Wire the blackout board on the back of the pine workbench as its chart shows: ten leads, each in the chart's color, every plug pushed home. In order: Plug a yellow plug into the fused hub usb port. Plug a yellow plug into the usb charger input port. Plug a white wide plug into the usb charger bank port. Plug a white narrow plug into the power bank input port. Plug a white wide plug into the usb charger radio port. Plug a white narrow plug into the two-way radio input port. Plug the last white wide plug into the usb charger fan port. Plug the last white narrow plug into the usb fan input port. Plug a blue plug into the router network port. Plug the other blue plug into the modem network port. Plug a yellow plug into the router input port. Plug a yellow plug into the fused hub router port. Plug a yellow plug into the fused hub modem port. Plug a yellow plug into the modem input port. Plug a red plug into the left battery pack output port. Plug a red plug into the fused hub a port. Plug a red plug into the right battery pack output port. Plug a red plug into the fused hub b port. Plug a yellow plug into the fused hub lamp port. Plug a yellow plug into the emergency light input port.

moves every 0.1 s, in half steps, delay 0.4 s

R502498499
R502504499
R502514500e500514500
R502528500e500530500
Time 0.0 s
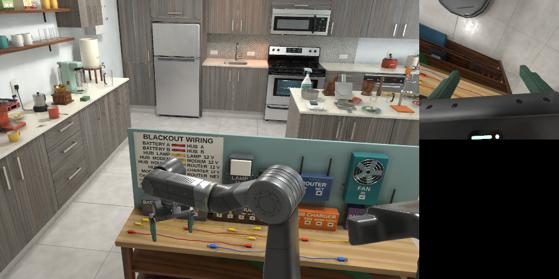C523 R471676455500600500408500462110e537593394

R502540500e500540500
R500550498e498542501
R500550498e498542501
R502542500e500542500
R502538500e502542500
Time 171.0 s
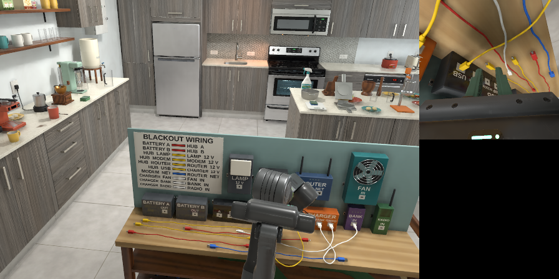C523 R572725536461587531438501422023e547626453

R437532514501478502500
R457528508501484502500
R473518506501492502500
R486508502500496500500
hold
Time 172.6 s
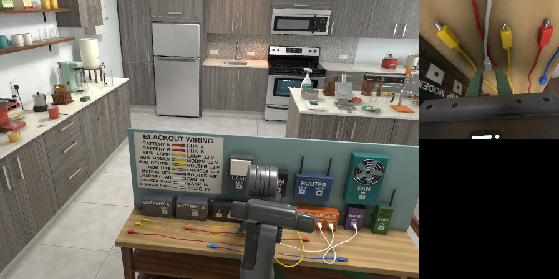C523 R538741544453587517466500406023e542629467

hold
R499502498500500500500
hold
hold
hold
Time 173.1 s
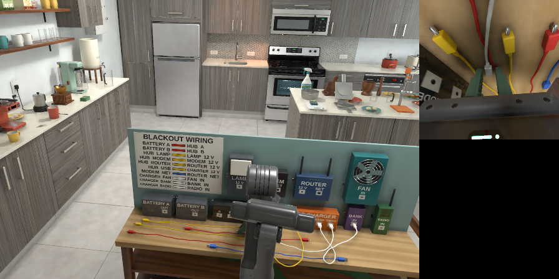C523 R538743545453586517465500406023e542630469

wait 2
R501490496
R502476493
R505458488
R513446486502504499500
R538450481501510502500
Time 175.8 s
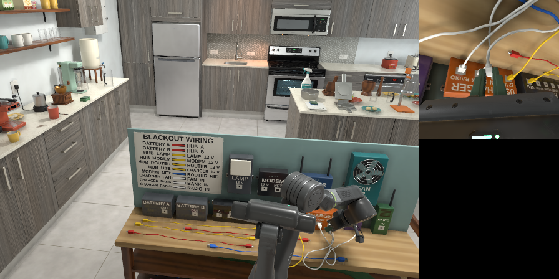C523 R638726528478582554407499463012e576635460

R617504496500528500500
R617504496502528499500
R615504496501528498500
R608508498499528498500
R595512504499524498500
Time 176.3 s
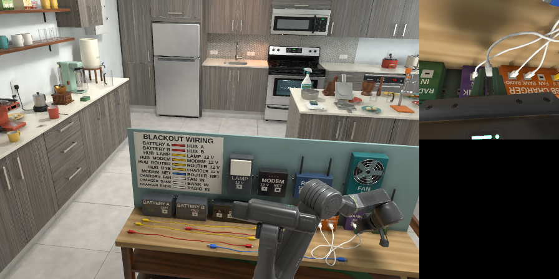C523 R670727527492582557401499487012e593644463

R568522514501516498500
R542528523501510498500
R517522524
R505512519500502500500
R498504509
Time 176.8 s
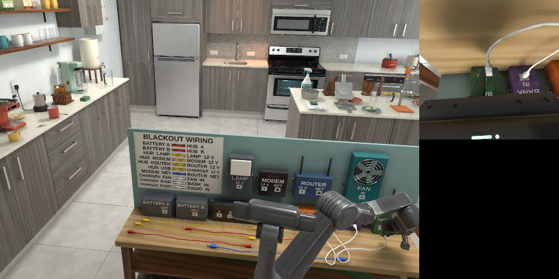C523 R697731528505582558400500509012e607657467

R497500503
hold
hold
hold
hold
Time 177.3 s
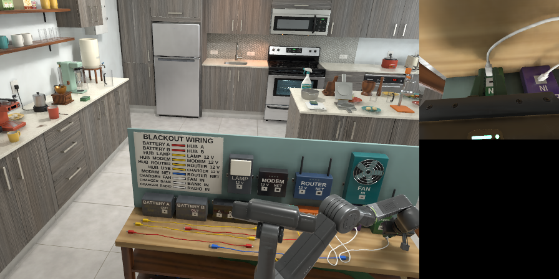C523 R699735532507582557401500512012e610661470

hold
R498496499
hold
hold
R498498499
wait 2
R498498499494500500500
R498498499487500499500
R496496501480500502500
R496496499474500503500
R498498499478500502500
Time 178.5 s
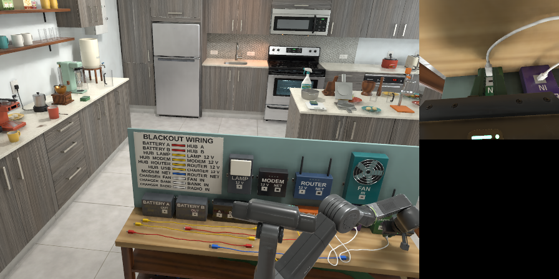C523 R699735532506582557401500511012e610661470

R498498499484500501500
R499496496492500500500
R498498499
hold
hold
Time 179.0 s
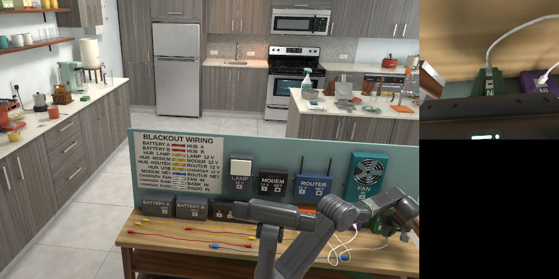C523 R699734532505591541401500511012e610664476

hold
hold
R499496502498500501500
R501496516494500502500
R503498532492500500500
R502498535492500500500
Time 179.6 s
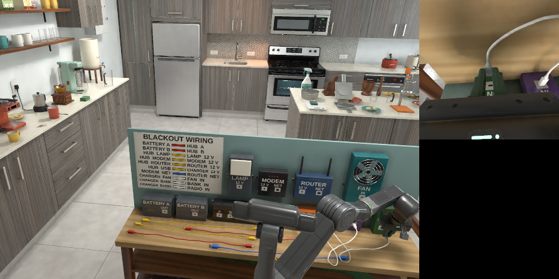C523 R699734532505592539401500511012e610665476

R501496527
R502496520
R501498518
R500498515
R500500515
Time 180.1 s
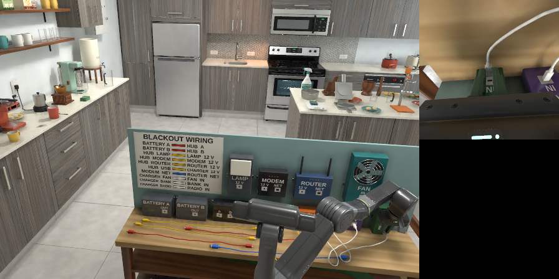C523 R700734539504594533401500511012e612671482

R501502516
R499502519
hold
R501502516
hold
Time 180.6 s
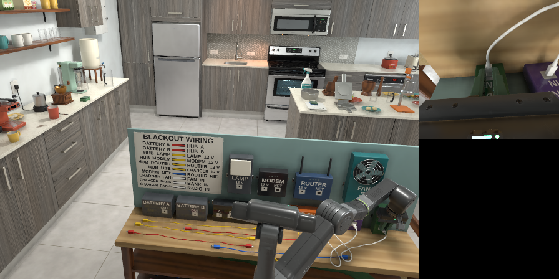C523 R700734542503595532401500511012e613675485

hold
R498500507
R499498502500500500513
hold
R497498503
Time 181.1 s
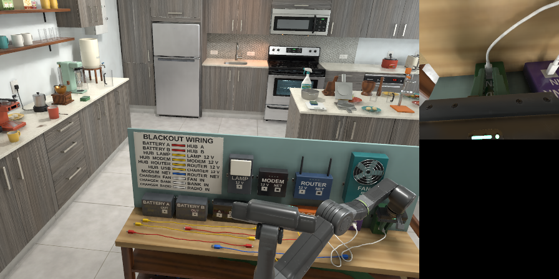C523 R701734543504594533401500511012e614676485

R497498503
hold
hold
hold
hold
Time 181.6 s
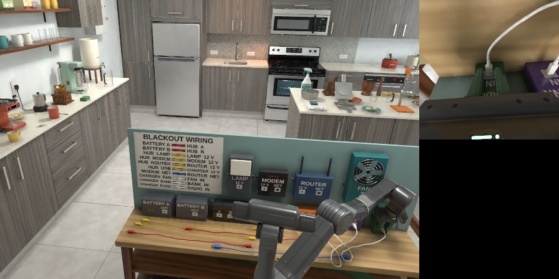C523 R701734543504594534401500511025e613675485

R497486497
R495472491
R487452483499502498500
R474440476500504500500
R448440477502510499500
R424452482502516499500
R407458487502520499500
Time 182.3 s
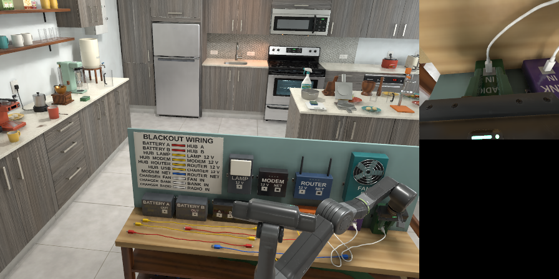C523 R700729542504594534401500512025e612672483

R399464487504522499500
R395466488504522499500
R394466487504522499500
R395466488504522499500
R395466488502524499500
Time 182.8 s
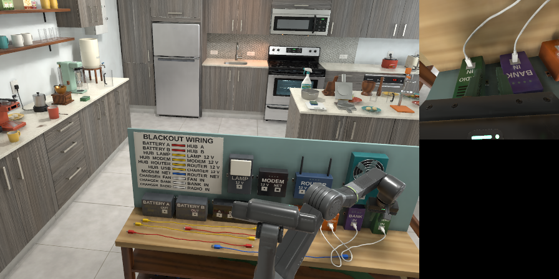C523 R683717538509593535403500524025e597653476

R395466489502524499500
R395466488504522499500
R395466488504522499500
R397466488504522499500
R397468488503522497500
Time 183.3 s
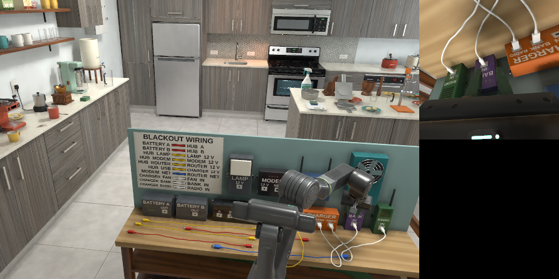C523 R652708534519592535412501547025e567632462

R394468487501522498500
R394468487502522499500
R397466488504524499500
R397466488503524497500
R395468488503522497500
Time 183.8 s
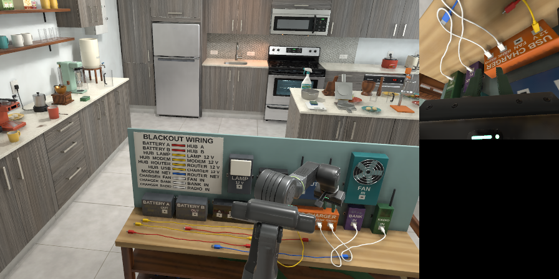C523 R624699531529590533423501564025e546625446

R397470488502522499500
R397470488502522499500
R401470489501522498500
R409472488501520498500
R431480493502516499500
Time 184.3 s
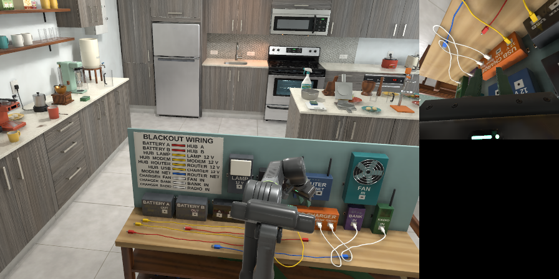C523 R596691528538588528439501579025e536624429

R455486496500510500500
R479494498
R494498500501502502500
hold
hold
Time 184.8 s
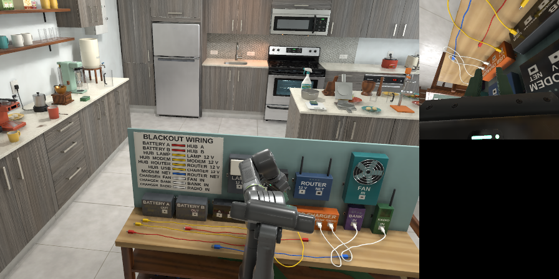C523 R576684525544587523452501588025e538624422

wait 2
R501502502
R502504501
hold
R500500500
hold
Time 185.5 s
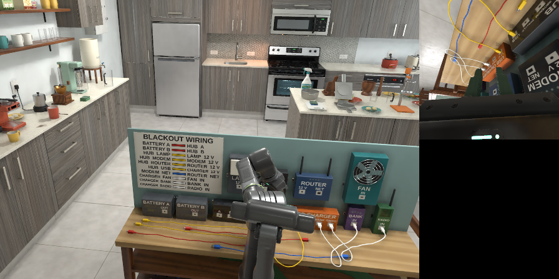C523 R575684525544587523453500588025e538624421

hold
B500502500
B500506500
B500512500
B500518500
B500524500
B499530500
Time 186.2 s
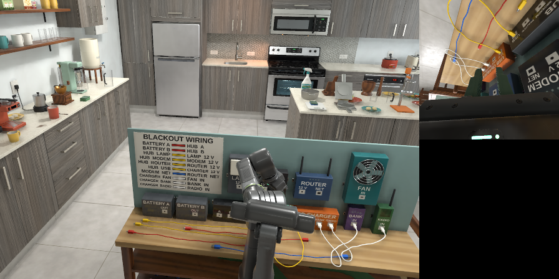C523 R574684526544587523453500588025e537624422

B499536500
B499542500
B500547501
B499551501
B499555500
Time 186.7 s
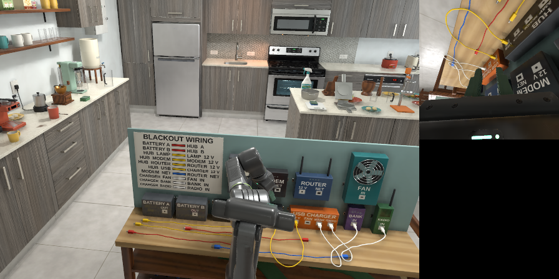C523 R563684527544587523453500588025e527624423

B499560500
B499564500
B499566501
B499569501
B499571500
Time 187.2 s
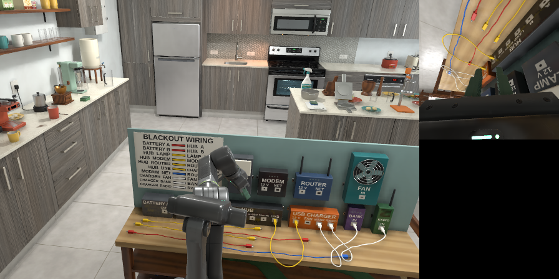C523 R536684529544587523453500588025e501624425

B499573500
B499574500
B499574501
B499574501
B499574500
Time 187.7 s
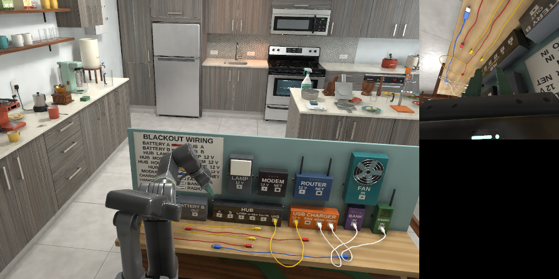C523 R495684534544587523453500588025e457624430

B499573500
B499571500
B499569501
B499566501
B499563500
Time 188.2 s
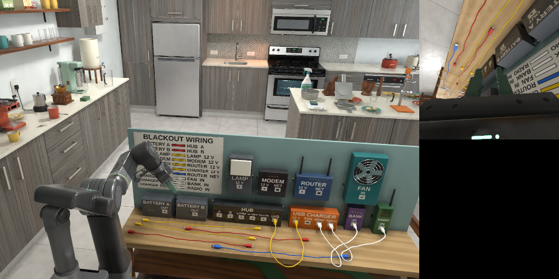C523 R455684537544587523453500588025e418624434

B499560500
B499556500
B499551500
B499546500
B500541501
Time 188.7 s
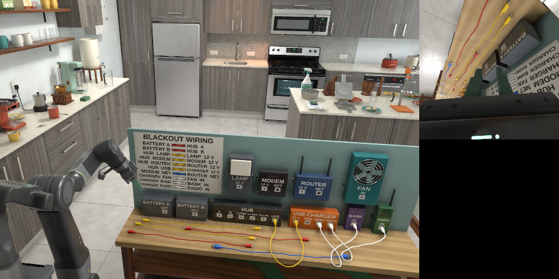C523 R423684540544587523453500588025e389624436

B500535501
B500530500
B499524500
B499518500
B500511500
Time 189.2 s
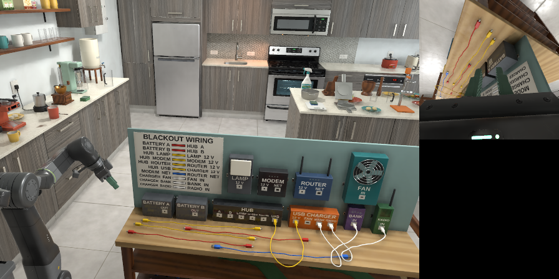C523 R396684543544587524452500588025e359624439

B501505500
B503504500
B509509500
B518518500
B527526500
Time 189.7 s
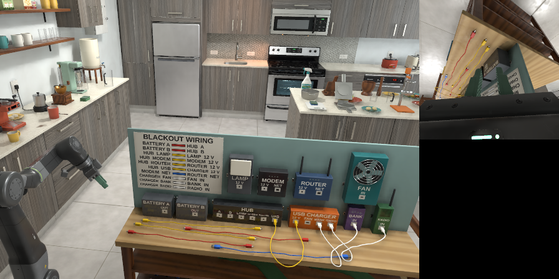C523 R387684544544587524452500588025e351624440

B533533500
B538539500
B543543499
B546545499
B547547500
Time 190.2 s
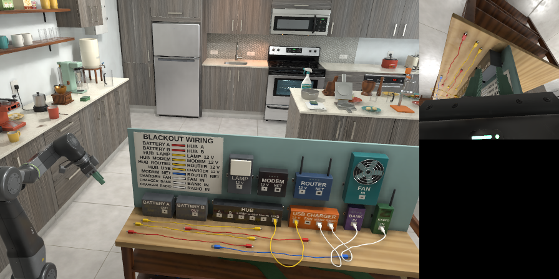C523 R379684555543587524452500588025e341624452

B547547500
B546545500
B543542500
B538538500
B532532499
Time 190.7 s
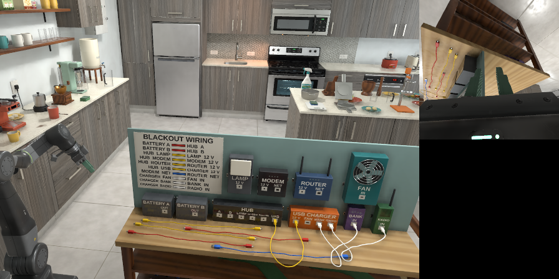C523 R359684580543587523452500588025e324624473

B525525499
B517518500
B509510500
hold
hold
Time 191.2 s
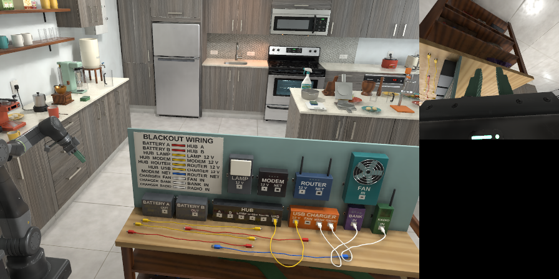C523 R340685604544587523453500588025e303624500

hold
hold
hold
B502500500
B508500500
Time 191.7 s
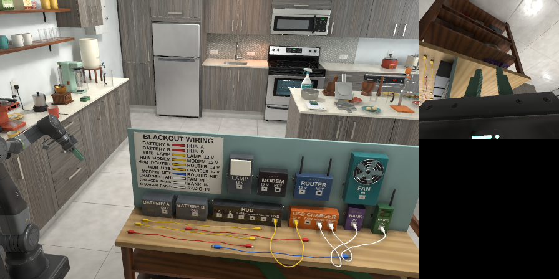C523 R338684606544587523453500588025e301624502

B517500500
B527500500
B536500500
B544500500
B550500500
B556500501
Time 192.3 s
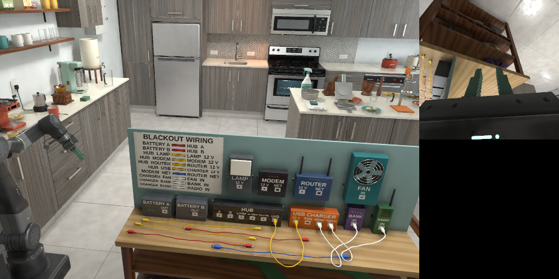C523 R338684609544587524453500588025e301624505

B562500501
B566500500
B569500500
B570500500
B570499501
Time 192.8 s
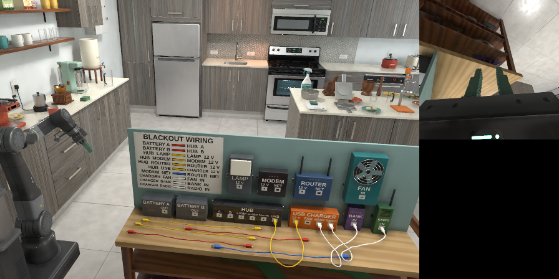C523 R341684636544587524452500588025e305624536

B569499501
B567500500
B564500500
B560500500
B554500500
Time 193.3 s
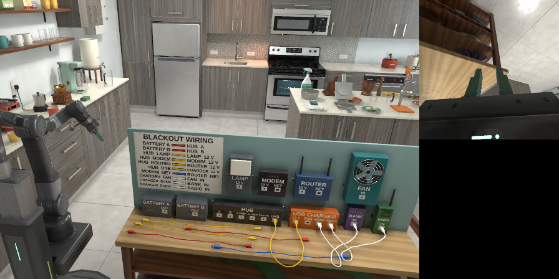C523 R345684674544587524452500588025e309624573

B547500500
B539500501
B531500500
B523500500
B514500500
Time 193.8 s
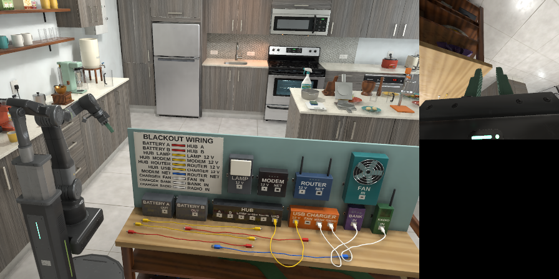C523 R349685706544587523452500588025e312624604

hold
B503502496
B507506491
B512510484
B517514479
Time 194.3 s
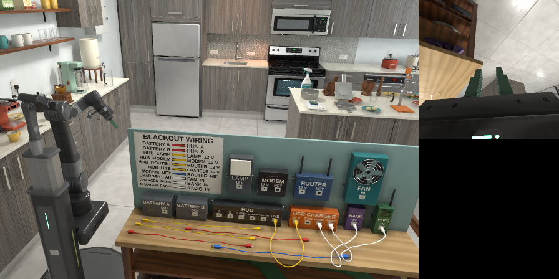C523 R350685719543587523452500588025e313624615

B522517473
B527520468
B531523462
B535526457
B539528452
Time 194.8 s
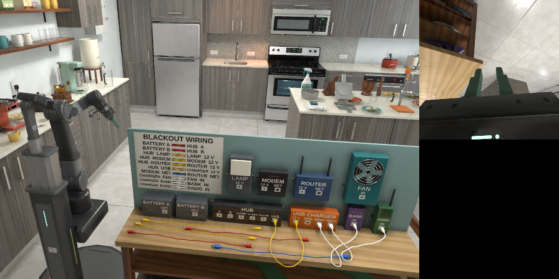C523 R352684721544587522456500590025e310624619

B543531448
B547533444
B550536440
B552537437
B554539434
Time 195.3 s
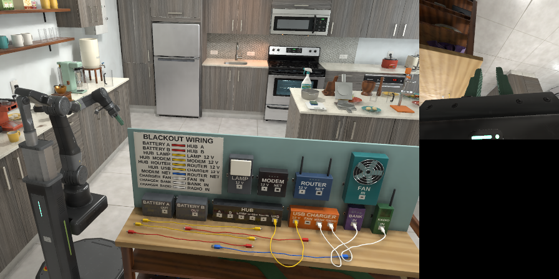C523 R358684735547587514472500596025e300624644

B557540432
B559541429
B560542428
B561542427
B562543427
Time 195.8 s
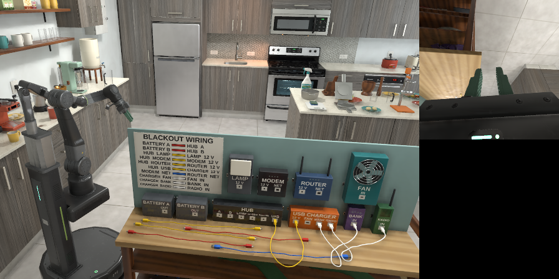C523 R371684751549587503495500600025e293624677

B562543426
B561542427
B560541428
B559541429
B557541431
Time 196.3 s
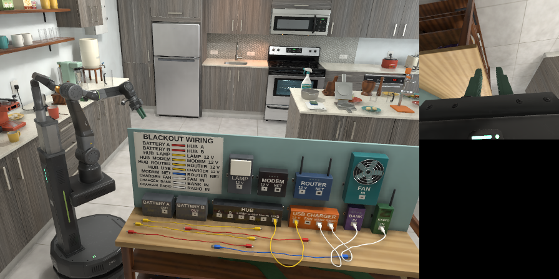C523 R390684766548587489522500598025e295624716

B555539434
B552537437
B550535439
B547534443
B543532447
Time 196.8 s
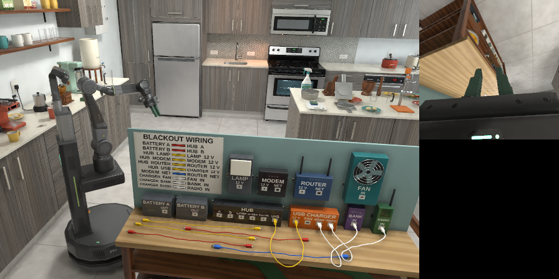C523 R412684775544587477546500589025e307624751

B539529452
B536526457
B532523462
B527520466
B522517472
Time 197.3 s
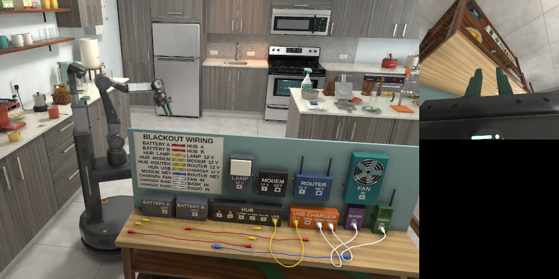C523 R430684778538587469563500578025e319624772

B518514478
B513510484
B508506489
B504503495
hold
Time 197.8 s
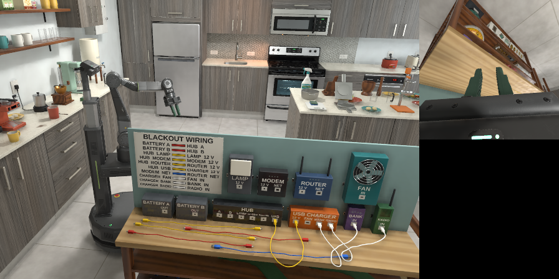C523 R442685777534587464573500568025e332624787

hold
hold
B501502498
B506507490
B514515479
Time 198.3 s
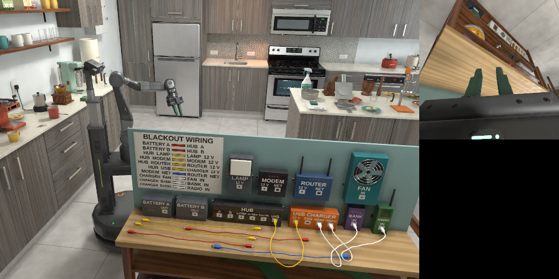C523 R445684777532587463575500566025e335624790

B523523467
B530530457
B536536448
B541540440
B545544435
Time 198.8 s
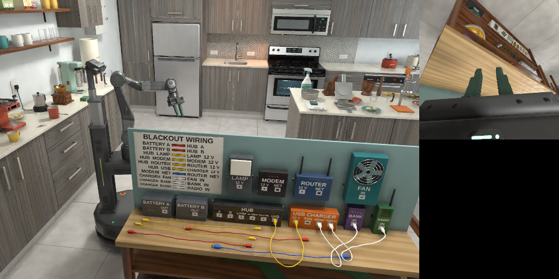C523 R448684776530587461579500561025e340624796

B547546432
B548547430
B547546431
B545544435
B541540440
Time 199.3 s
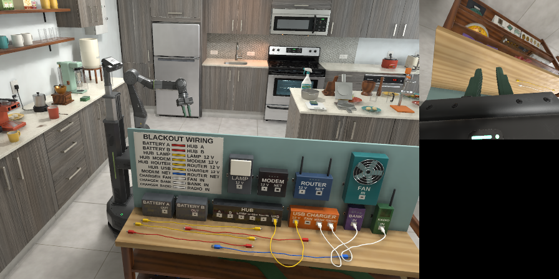C523 R462684774522587456590500545025e356624813

B536535447
B530530456
B523523466
B515515478
B507507490
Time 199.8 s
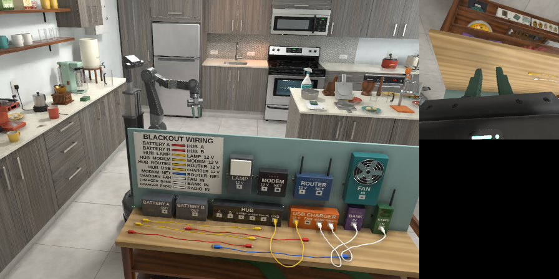C523 R478684768510587451598500520025e389624833

B502504495
B504506492
B508512486
B513517479
B517522472
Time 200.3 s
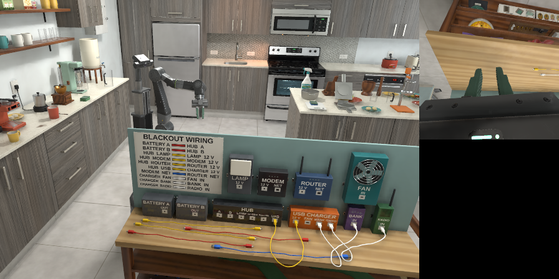C523 R482684764506587451599500512025e398624837

B521527466
B524532460
B528536455
B531540449
B535544445
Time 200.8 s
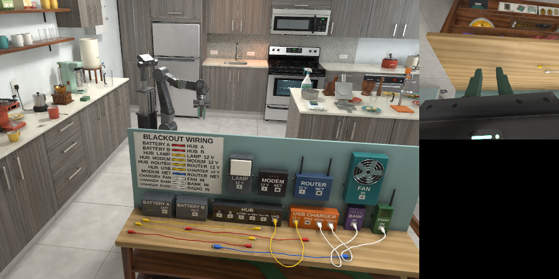C523 R486684762502587451600500504025e409624841

B537547440
B540549437
B542551433
B544554430
B545556428
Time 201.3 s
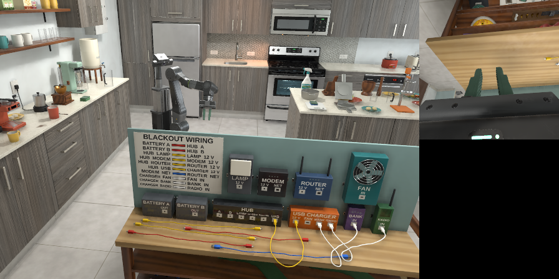C523 R495684757492587451599500485025e435624849

B546556427
B547557426
B547557426
B547557427
B546556428
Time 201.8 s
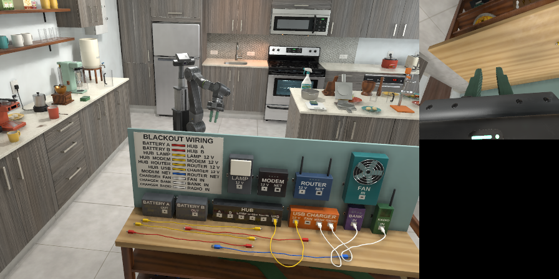C523 R504684747481587454593500462025e463624851

B545555429
B544553431
B542551434
B539548437
B536546441
